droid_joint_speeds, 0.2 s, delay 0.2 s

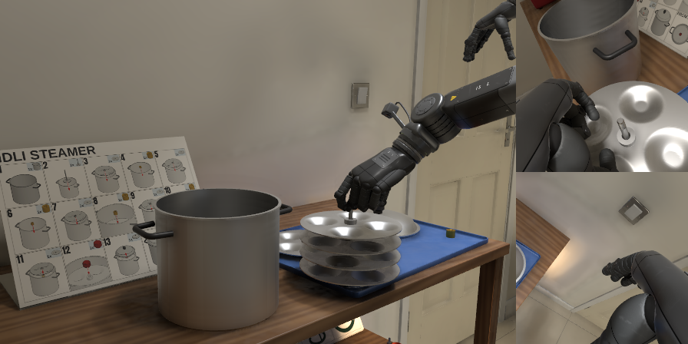R joints 116 4 -61 82 72 -115 70, 435 41 460, 0 0 -100, 100 0 0, 96, tips 15 -12 123, 21 106 124, 4 106 125, -13 107 122, -28 104 102. L joints 28 110 -46 108 58 -53 111, 371 623 153, 33 -7 -94, -21 -98 0, 22, tips 17 -21 106, 17 -73 108, 6 -43 72, -10 -41 64, -22 -40 57. Torso joints 317. Base. Camera -234 1372 403, 76 -63 -18, -64 -77 0

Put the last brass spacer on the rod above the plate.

[0.00, 0.00, 0.00, 0.00, 0.00, 0.00, 0.00, 0.00, 0.000, 0.000, 0.000, 0.000, 0.000, 0.000, 0.000, 0.000, 0.000, 0.000, 0.000, 0.000, 0.000, 0.000, 0.000, 0.09, 0.09, 0.06, 0.33, 0.07, 0.08, -0.18, 0.78, 0.000, 0.000, 0.000, 0.000, 0.000, 0.000, 0.000, 0.000, 0.000, 0.000, 0.000, 0.000, 0.000, 0.000, 0.000, 0.000, 0.000, 0.000, 0.00]
